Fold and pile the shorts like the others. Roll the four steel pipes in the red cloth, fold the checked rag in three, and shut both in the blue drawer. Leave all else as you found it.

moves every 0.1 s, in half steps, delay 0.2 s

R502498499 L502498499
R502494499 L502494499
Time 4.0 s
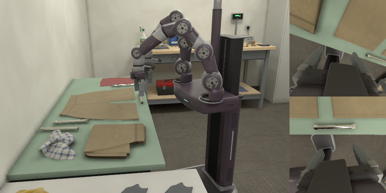C518 R505616688501600500472500596094e552510675 L491609602499600500472500596094e551519590

R502482499e500484500 L502482499e500484500
R502466499e500466500 L502466499e500466500
R502452499e502456499 L502452499e502456499
R504448498e508456498 L504448498e504456500
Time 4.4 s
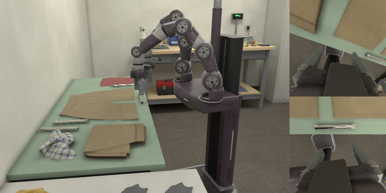C518 R505614688501600500472501596094e552509675 L491606602499600500472500596094e551518590

R504452498e504458500 L504452498e502456499
R502456499e500458500 L502458499e500458500
R502458499e498458501 L502458499e500460500
R502456499e500458500 L502456499e500458500
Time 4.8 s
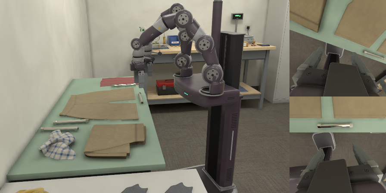C518 R505604688501600500472501596094e553499675 L492596602499600500472500596094e551509589

R502458499e500460500 L502458499e500458500
R502462499e496460502 L502462499e498460501
R502474499e490464503 L502474499e496466500
hold
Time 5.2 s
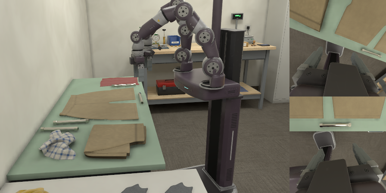C518 R505594688501600500472500596094e553490675 L491587602499600500472500596094e551500590

hold
hold
hold
hold
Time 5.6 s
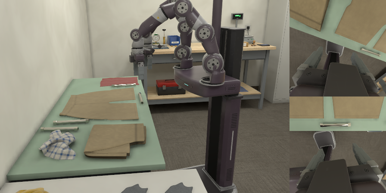C518 R505593688501600500472501596094e552486675 L491585602499600500472500596094e551495590

B501499499
B504496492
B510491480
B516485466
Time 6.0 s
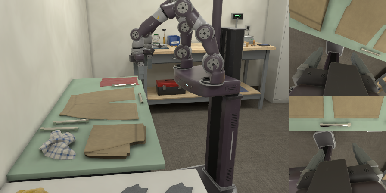C518 R505592688501600500473500596094e552486676 L491585602499600500472499596094e551495590

B521479455
B526473445
B530468436
B532466430
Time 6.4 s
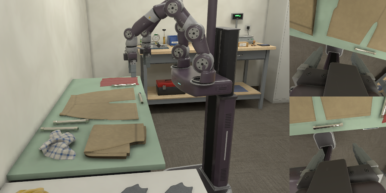C518 R503592702501600500483500599094e549486683 L480585618499600501483499599094e540495598

B533464426
R504498500 B535462423
B534462423
B534463425
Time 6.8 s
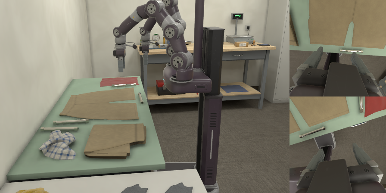C518 R503592731501600499505500600094e543486701 L462585654500600500504500600094e517495620

B532467431
B529470436
B525474445
B520479456
